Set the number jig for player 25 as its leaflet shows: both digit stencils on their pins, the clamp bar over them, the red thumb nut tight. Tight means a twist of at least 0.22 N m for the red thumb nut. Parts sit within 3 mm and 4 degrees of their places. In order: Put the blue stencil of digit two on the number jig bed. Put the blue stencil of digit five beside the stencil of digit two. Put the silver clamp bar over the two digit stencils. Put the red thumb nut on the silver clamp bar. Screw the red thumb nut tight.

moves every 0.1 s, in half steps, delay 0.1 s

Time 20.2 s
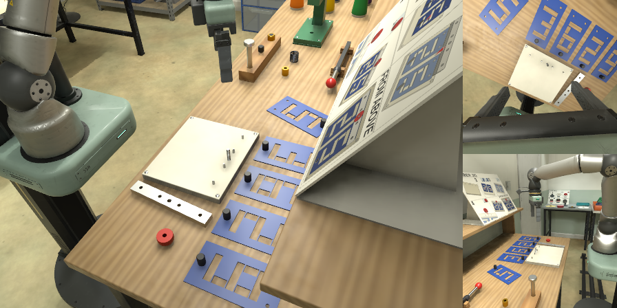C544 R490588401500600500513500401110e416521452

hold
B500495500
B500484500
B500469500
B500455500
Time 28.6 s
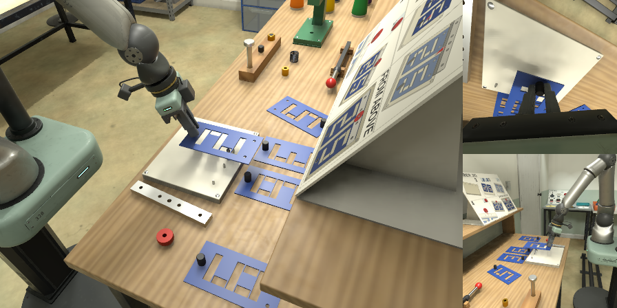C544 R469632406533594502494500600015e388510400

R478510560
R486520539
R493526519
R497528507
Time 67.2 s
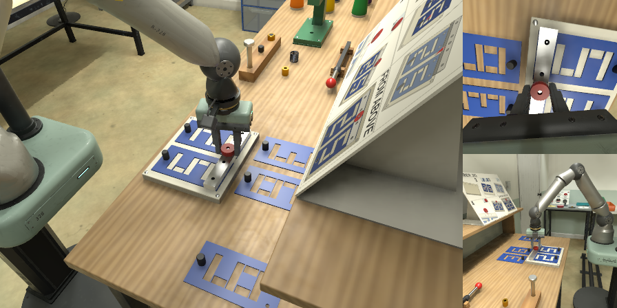C544 R489640394500600500405500530032e422524376

R501500504500610500500
R501500504500610500500
R503500504500610500500
R503500504500610500500
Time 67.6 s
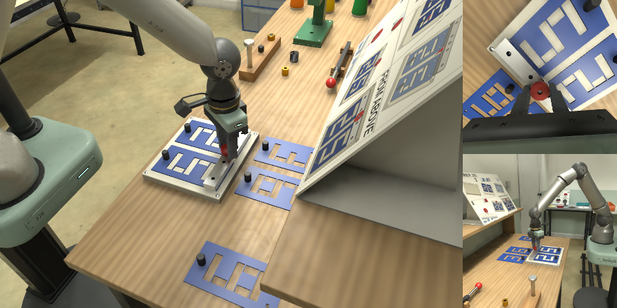C544 R489640394499600500469500595032e421523384

R503500504500610498500
R503500504500610498500
R503500504500610498500
R502500502500610498500
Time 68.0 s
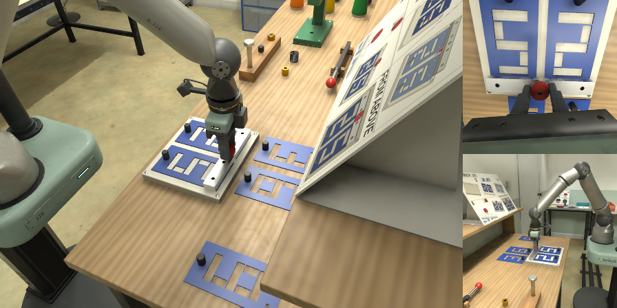C544 R489640394500600500540500592032e420523389

R502500502500610500500
R502500502500612500500
R502500502500610500500
R500500502500610500500
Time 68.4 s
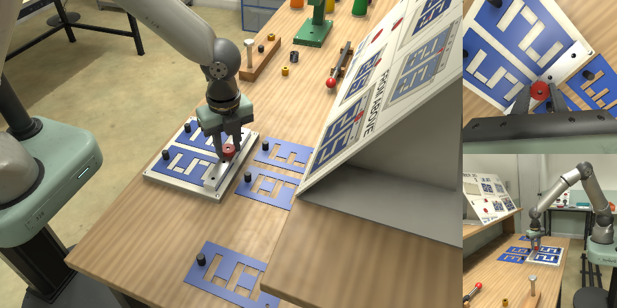C544 R489640394500600500598500521032e419524397

R500500502500610500500e495508543
R500500502500610500500
R500500502498608500500
R500500502500608500500
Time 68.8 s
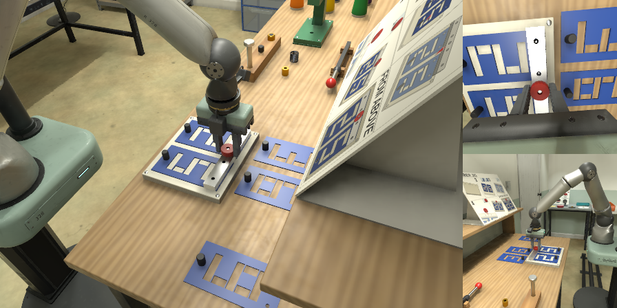C544 R489640394500600500581500441032e418526406

R500500502500606500500
R500500502500600500500
R500500502500586500514
R500500502500550500511
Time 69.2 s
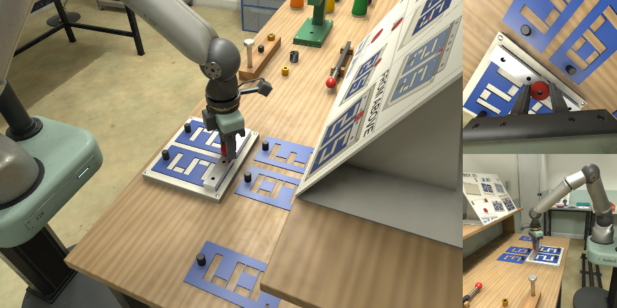C544 R489640394500600500519500402037e418529414

R500500502500516500500
hold
R500500500500494500500
R500500500500462500500
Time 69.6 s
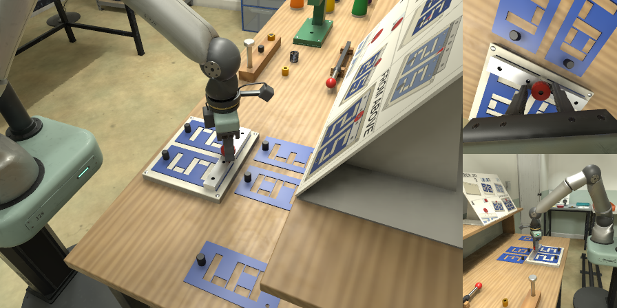C544 R489640394500600500514500401043e418530414

R500500498500428500500
R500500500500406500500
R500500500500396500500
R500498500500392500500
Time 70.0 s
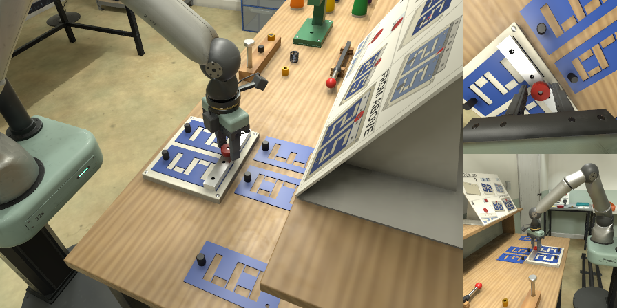C544 R489640394500600500572500431043e418527407

R500500500500392500500
R500500500500392500500
R500500500500392500500
R500500500500392500500
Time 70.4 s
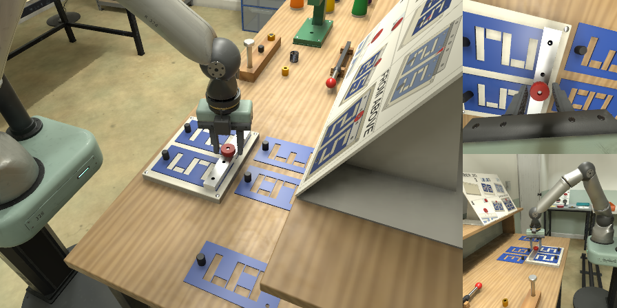C544 R489640394500600500600500507043e419525399

R500500500500390500500
R500500500500390502500
R500500500500392502500
R500500500500392500500
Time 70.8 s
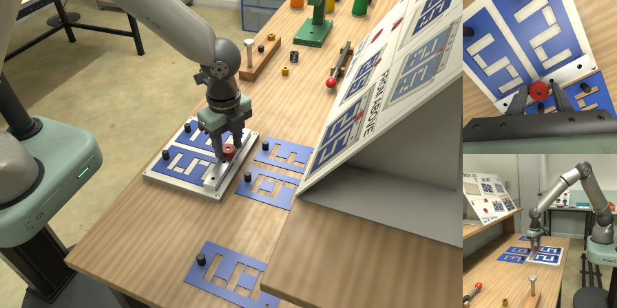C544 R489640394500600500569500572043e420524394

R500500500500392500500
R500500500500392500500
R500500500500392500500e502498475
R500500500500392500500
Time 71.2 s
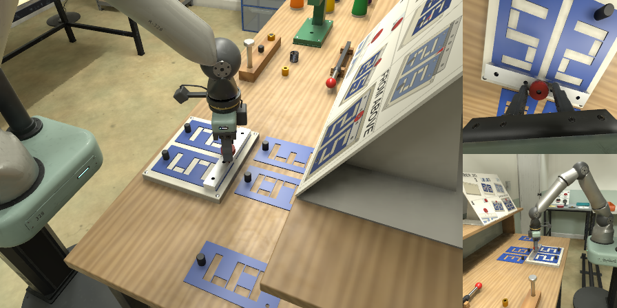C544 R489640394500600500493500600043e420523386

R500500500500392500500
R500500498500392500500
R500500500500392500500
R500500500500392500500
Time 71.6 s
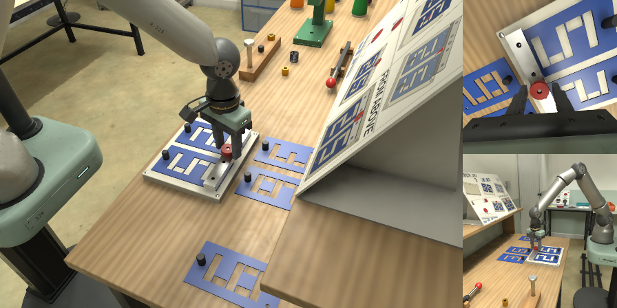C544 R489640394500600500415500553043e421523378

R500500500500392500500
R500500500500392500500
R500500500500392502500
R500500500500392500500
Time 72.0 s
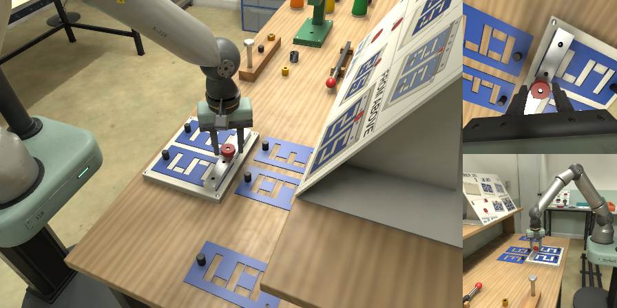C544 R489640394500600500401500483043e422524373

R500500500500392500500
R498500500500392500500
R500502500500392500500e505510471
R500500500500392500500
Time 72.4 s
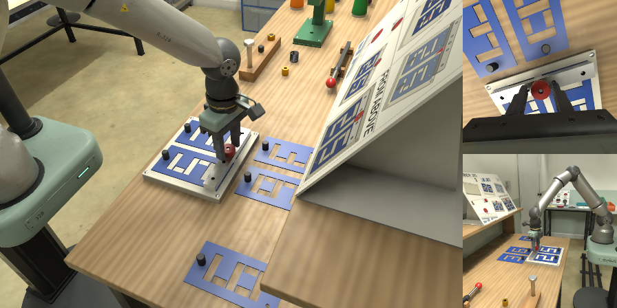C544 R489640394500600500446500416043e424526365

R500500500500394500500
R500500500502400500500
R500500500500414500500
R500500500500450500500
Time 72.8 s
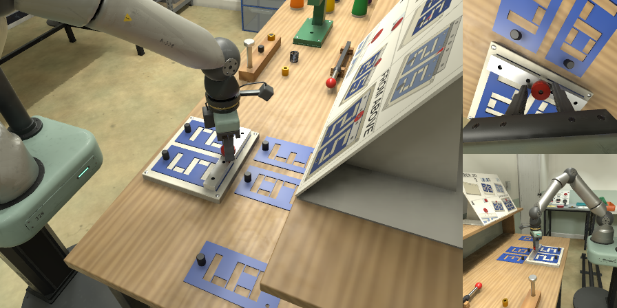C544 R489640394500600500529500404043e425530356

R500500500500484500500
hold
hold
R500500502500500500460
R500500500500500500460
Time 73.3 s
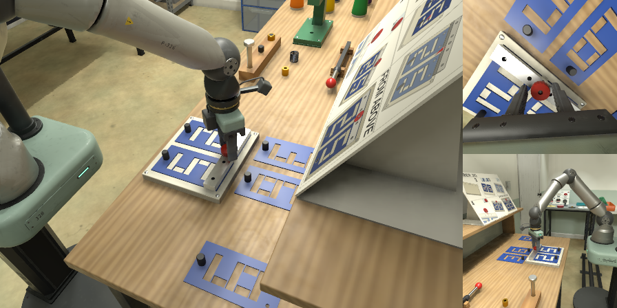C544 R489640394500600500536500407043e425530355

R498500502502500500467
hold
R498500502500506502500
R498500502500538502500
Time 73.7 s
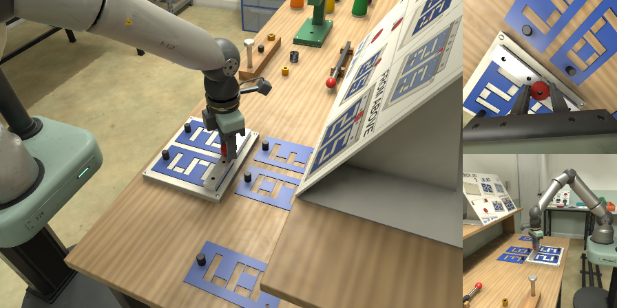C544 R489640394501600500536500407033e425530355

R498500502500574500500
R498502502500596500500
R498502502502606500500
R499502504500608500500
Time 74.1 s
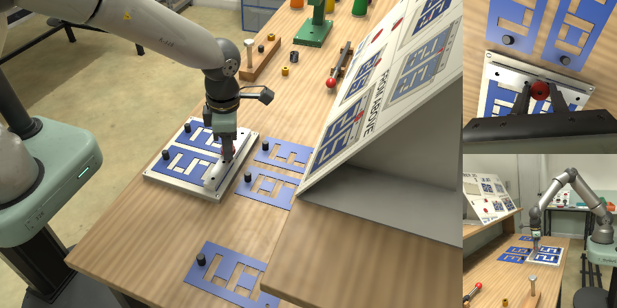C544 R489640394500600500479500402033e424527362

R499502504500610500500
R499502504502612500500
R499502504502610500500
R499502504500610500500
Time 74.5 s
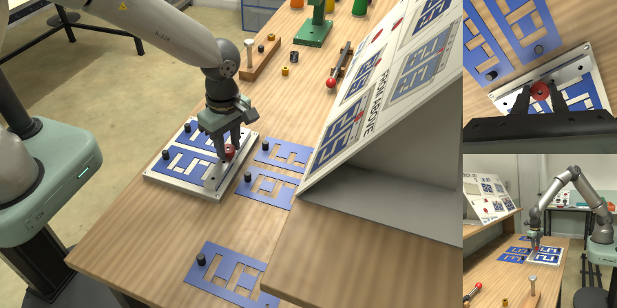C544 R489640393500600500413500450033e423525369

R501502504500610500500
R501502504502610500500
R501502504502610500500
R501502504500612500500
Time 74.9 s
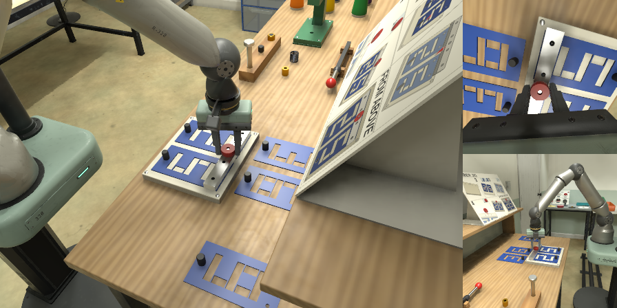C544 R489640393500600500405500530033e422524376

R501502504500612500500
R503502504500610500500e496498539
R503502504500610500500
R503502504500610498500
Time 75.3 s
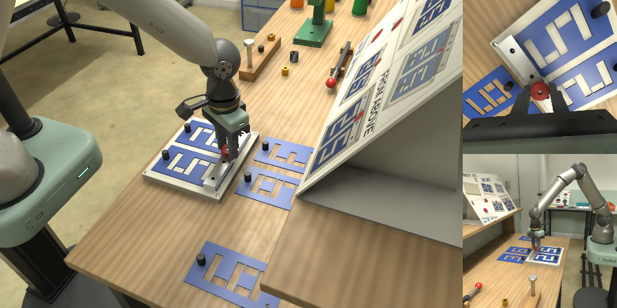C544 R489640394499600500459500591033e421523384

R503502504500610498500
R503502504500610498500
R503502504500610500500
R502502502500610500500
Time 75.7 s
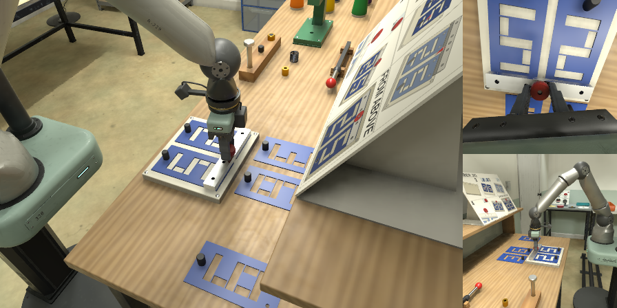C544 R489640394500600500530500595033e420523389

R502502502500610498500
R502502502500612498500
R502502502500612500500
R502502502500610500500
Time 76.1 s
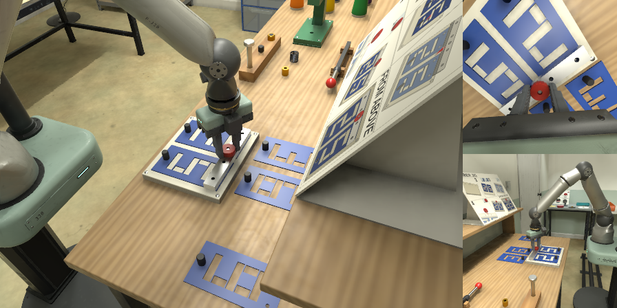C544 R489640394500600500595500531033e419524398

R502502502500610500500
R500502502500610500500
R500502502500610500500
R500502502500610500500e497514545
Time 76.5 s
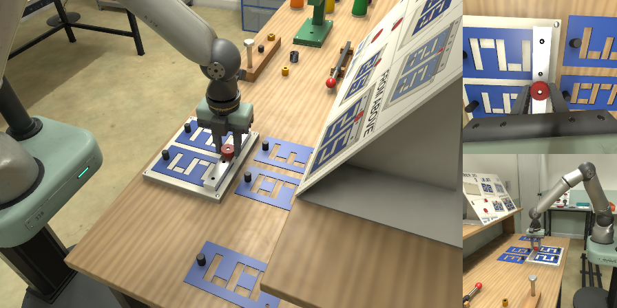C544 R489640394500600500592500460033e419526403

R500502502500610500500
R500502502500602500500
R500500502500586500515
R500500502500552500510
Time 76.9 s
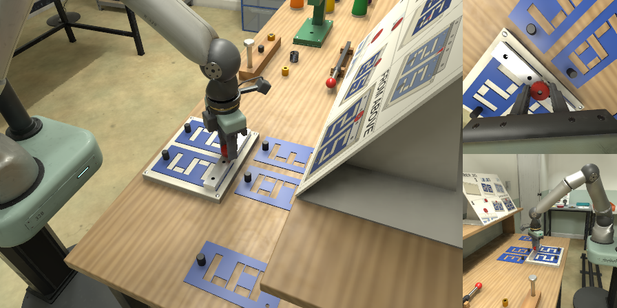C544 R489640394500600500534500406033e418529412

hold
hold
R500500500500494500500
R500500500500464500500
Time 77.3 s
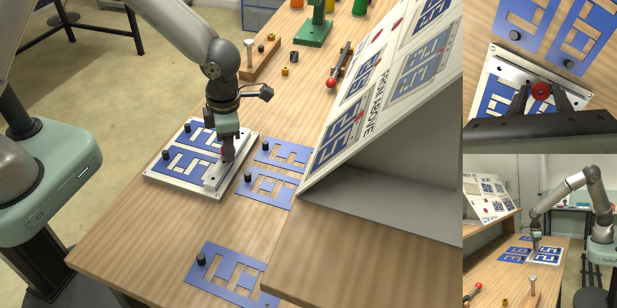C544 R489640394500600500513500401043e418530414

R500500500500428500500
R500500500500406500500
R500500500500396500500
R500500500500392500500
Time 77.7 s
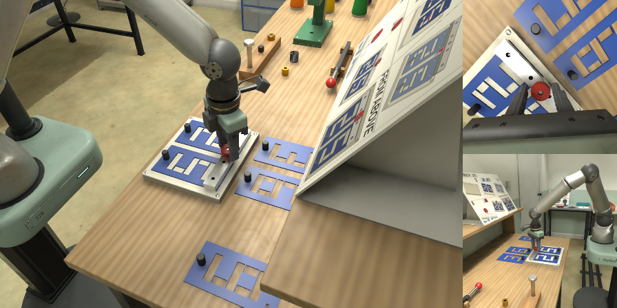C544 R489641394500600500556500417043e418528410

R500500500500392500500
R500500500500392500500
R500500500500390500500
R500500500500392500500
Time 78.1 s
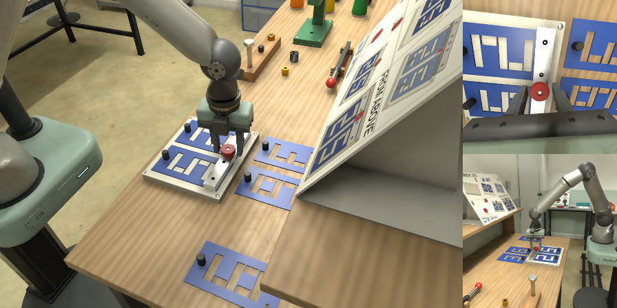C544 R489641394500600500600500497043e419525399

R500500500500392500500
R500500500500392500500
R500500500500392500500
R500500498500392500500
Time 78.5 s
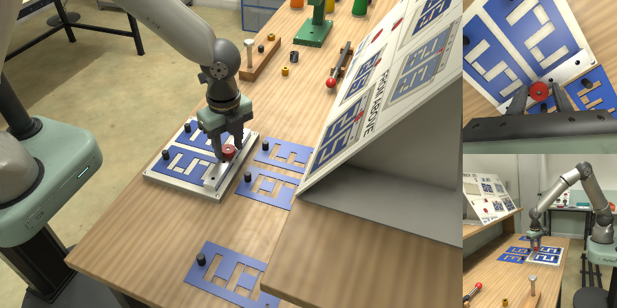C544 R489641394500600500570500572043e420523392

R500500500500392500500
R500500500500392502500
R500500500500392502500e502500475
R500500500500392500500
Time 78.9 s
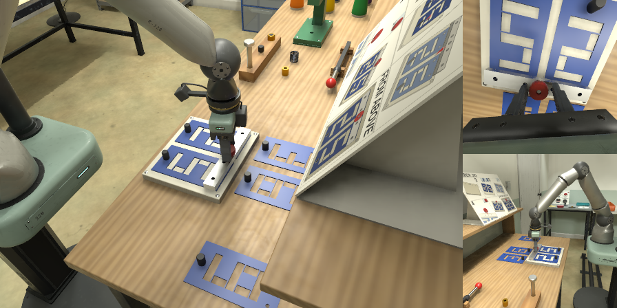C544 R489641394500600500494500600043e421523385

R500500500500392500500
R500500498500392500500
R500500500500390500500
R500500502500390500500
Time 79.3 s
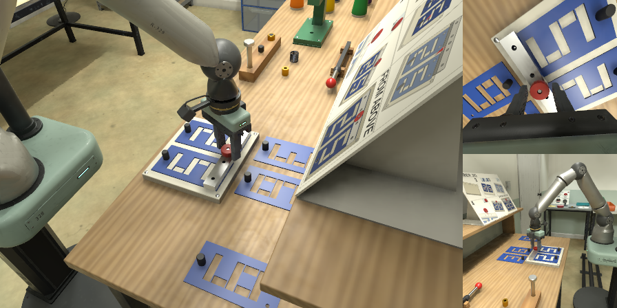C544 R489641394500600500429500570043e421523380

R500500500500392500500
R500500500500392500500
R500500500500392500500
R500502500500392500500
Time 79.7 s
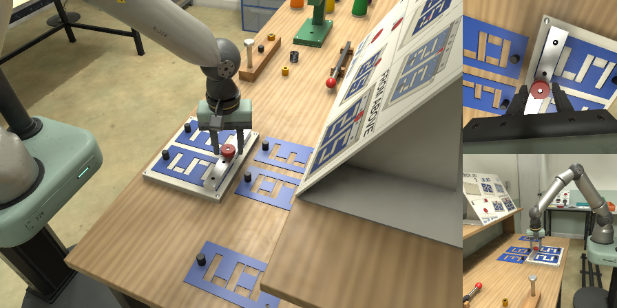C544 R489640394500600500401500483043e423525371

R500500500500392500500
R500500500500392500500
R500500500500392500500
R498500500500392502500
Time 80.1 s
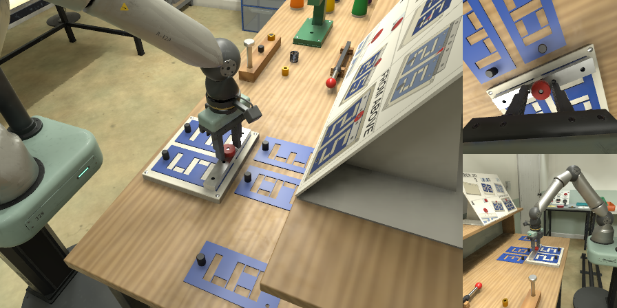C544 R489641394501600500446500416043e424527363

R500500500500394502500
R500500500502400500500e505512471
R500500500502414500500
R500500500500450500500
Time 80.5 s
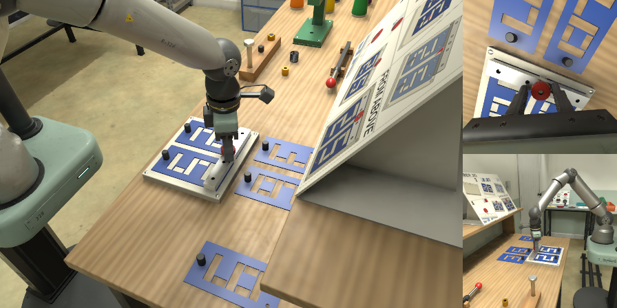C544 R489640394500600500522500402043e425530356

R500502500500484500500
hold
hold
R500500500500502500460
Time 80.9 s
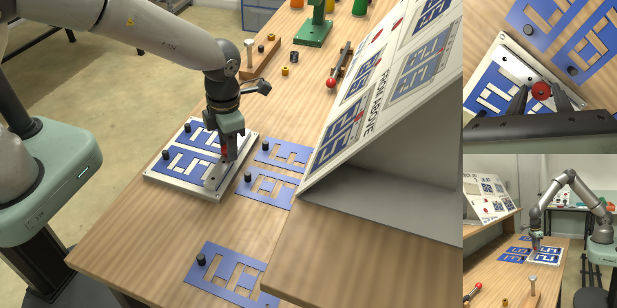C544 R489641394500600500536500407043e426530355

R500500500500500500460
R500500500500500500460
hold
R498500502500506500500
